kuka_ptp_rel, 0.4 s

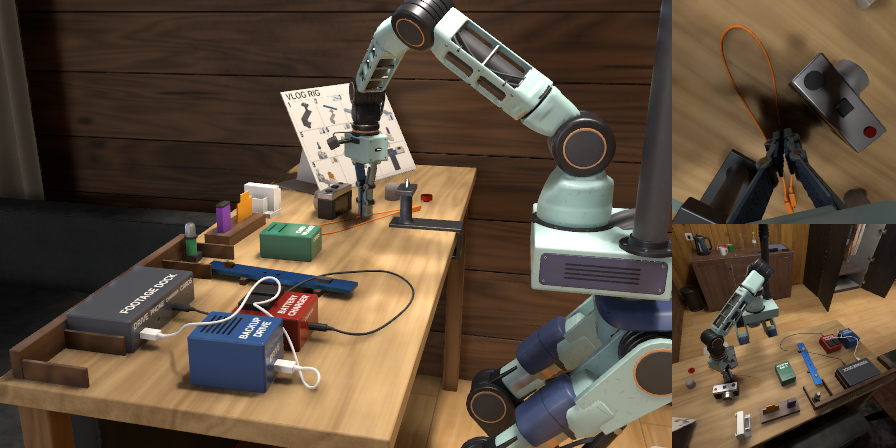R joints -4 50 -51 95 44 57 69, 481 -275 24, 0 -1 -100, 75 -66 1, 3. Torso joints 241. Base. Camera 143 1332 506, 24 -92 -30, -97 -25 -1

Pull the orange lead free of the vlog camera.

PTP_REL {A1 0.69, A2 -0.67, A3 3.12, A4 -1.63, A5 -2.66, A6 -0.68, A7 -9.93}
GRIP(0.0)
